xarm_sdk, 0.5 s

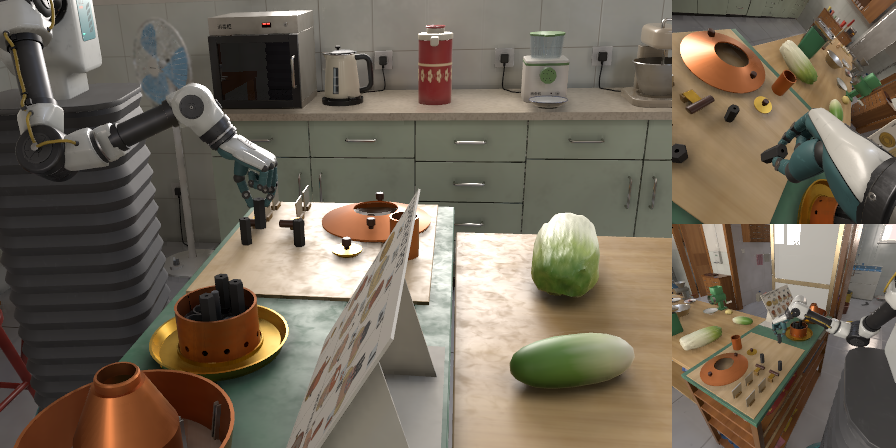R 485 -372 151, 0 -1 -100, 100 1 0, 7, tips 15 30 124, 17 60 125, 7 44 65, -10 41 58, -22 41 53. Base. Camera 654 -1599 567, -2 93 -36, 100 0 -4
arm.set_servo_cartesian([484.8, -371.8, 151.0, -179.8, 0.3, 90.8])
arm.set_gripper_position(60)
arm.move_thumb(14.7, 29.8, 123.9)
arm.move_index(16.7, 59.7, 125.3)
arm.move_middle(6.6, 43.5, 65.4)
arm.move_ring(-9.7, 40.5, 57.8)
arm.move_little(-21.5, 40.5, 52.8)
base.move(0.0, 0.0, 0.0)

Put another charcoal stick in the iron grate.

arm.set_servo_cartesian([480.9, -496.6, 193.7, -179.7, 0.0, 76.9])
arm.set_gripper_position(0)
arm.move_thumb(19.5, 60.7, 110.9)
arm.move_index(21.2, 29.6, 110.2)
arm.move_middle(6.6, 44.5, 62.8)
arm.move_ring(-9.8, 40.9, 57.1)
arm.move_little(-21.3, 40.9, 51.6)
base.move(0.0, 0.1, 0.0)
